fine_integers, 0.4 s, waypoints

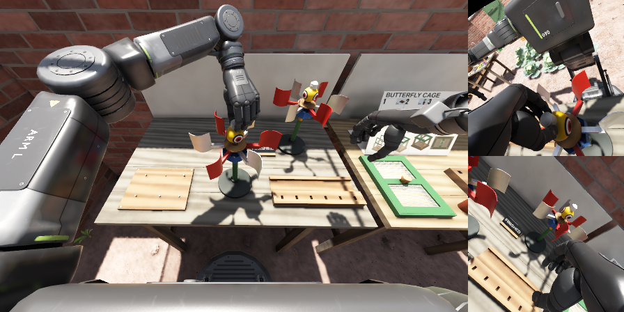R 344 -337 321, -1 0 -100, 99 16 -1, 46, tips 15 16 124, 20 77 125, 4 77 125, -13 78 122, -28 80 109. L 430 -7 332, -5 2 -100, 91 41 -3, 17, tips 19 -31 124, 20 -66 125, 4 -61 124, -12 -59 121, -28 -61 110. Base. Head 0 50. Camera 70 -3 616, 64 0 -77, 0 -100 0
34371,-33744,32087,-20391,-23863,89,4571,1511,1635,12428,2048,7698,12511,412,7714,12507,-1250,7768,12151,-2785,7988,10886,42961,-697,33171,-16775,-25968,91,1716,1917,-3125,12390,2019,-6587,12546,367,-6096,12442,-1226,-5866,12150,-2794,-6068,10953,0,0,0,3,8706

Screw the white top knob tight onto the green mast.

34343,-33752,32057,-20392,-23856,77,4549,1519,1561,12427,2045,7703,12508,416,7663,12502,-1249,7748,12150,-2879,7916,10900,42903,-631,33159,-17401,-25525,91,264,1209,-4831,11787,2013,-5279,12147,406,-5849,12333,-1228,-5859,12152,-2782,-6118,10953,-2,6,0,3,8703
